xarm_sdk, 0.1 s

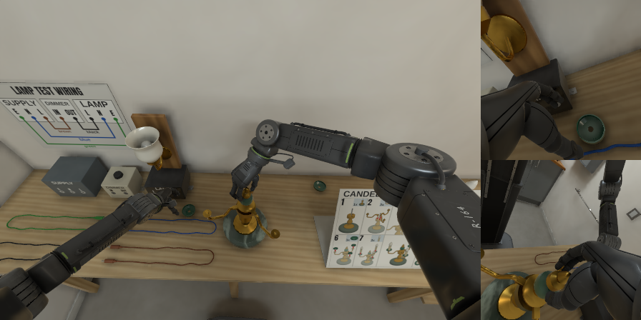R 470 4 1047, 0 -2 -100, -64 77 -2, 36, tips 12 15 104, 20 64 105, 5 64 105, -8 34 56, -18 33 49. L 514 267 881, 8 -30 -95, -96 -27 1, 70, tips 12 2 105, 20 -80 105, 5 -80 106, -8 -34 55, -18 -32 50. Base. Head 3 49. Camera 132 5 1583, 66 3 -75, 5 -100 0
right.set_servo_cartesian([470.1, 4.0, 1046.6, -179.1, -0.9, -140.3])
right.set_gripper_position(377)
right.move_thumb(12.4, 15.4, 104.2)
right.move_index(20.1, 63.7, 105.3)
right.move_middle(5.2, 63.8, 104.9)
right.move_ring(-8.3, 33.6, 55.6)
right.move_little(-17.6, 33.0, 49.5)
left.set_servo_cartesian([513.7, 267.4, 881.0, 179.6, -18.0, -74.0])
left.set_gripper_position(733)
left.move_thumb(12.3, 1.9, 104.7)
left.move_index(20.2, -80.1, 105.4)
left.move_middle(5.1, -80.3, 105.7)
left.move_ring(-8.4, -33.9, 55.2)
left.move_little(-18.2, -32.4, 50.1)
base.move(0.0, 0.0, 0.0)
head.move(2.9, 48.7)

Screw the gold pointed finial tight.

right.set_servo_cartesian([470.1, 4.0, 1046.7, -179.0, -0.9, -140.4])
right.set_gripper_position(287)
right.move_thumb(12.4, 20.4, 104.2)
right.move_index(20.1, 58.7, 105.3)
right.move_middle(5.2, 59.8, 104.9)
right.move_little(-18.2, 33.0, 49.0)
left.set_servo_cartesian([513.8, 267.5, 881.0, 179.5, -18.0, -74.0])
left.set_gripper_position(731)
left.move_thumb(12.4, 1.9, 104.7)
left.move_index(20.2, -80.2, 105.4)
left.move_middle(5.1, -80.4, 105.7)
left.move_ring(-8.4, -33.9, 54.5)
left.move_little(-17.9, -32.5, 49.4)
head.move(2.8, 48.7)
